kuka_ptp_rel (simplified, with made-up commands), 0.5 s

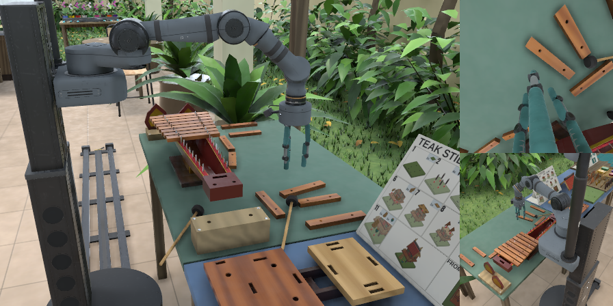R joints 41 -30 77 55 -15 55 -26, 654 -201 74, 1 -1 -100, 1 -100 1, 56. Torso joints 855. Base. Camera 82 -1328 614, 28 88 -38, 95 -30 0

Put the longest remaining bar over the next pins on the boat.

PTP_REL {A1 -0.81, A2 0.71, A3 0.35, A4 -0.85, A5 -0.71, A6 1.12, A7 -0.03}
SET_base({forward -0.1, left -122.5, turn_left 0.00})
